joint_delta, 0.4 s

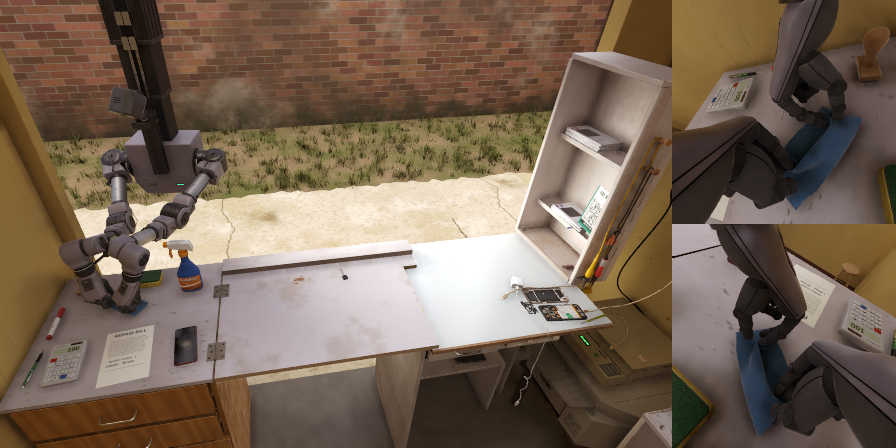R joints 60 -17 56 2 -104 2, 642 -61 41, -44 7 -90, 87 30 -40, 12, tips 15 33 124, 21 58 127, 5 61 125, -11 41 62, -27 38 57. L joints 70 -18 36 8 -91 -23, 678 34 41, -29 11 -95, -70 66 29, 10, tips 15 -34 124, 21 -59 126, 5 -60 125, -11 -41 63, -27 -38 56. Torso joints 421. Base. Camera 1702 721 1086, -82 3 -57, 3 100 0

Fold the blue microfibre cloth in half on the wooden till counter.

R502500500500497501515t500493501i501509498m500507500r500499504l500500503 L499498507496497502515t500507501i501492500m500493500r500501503l500500503 B500500500
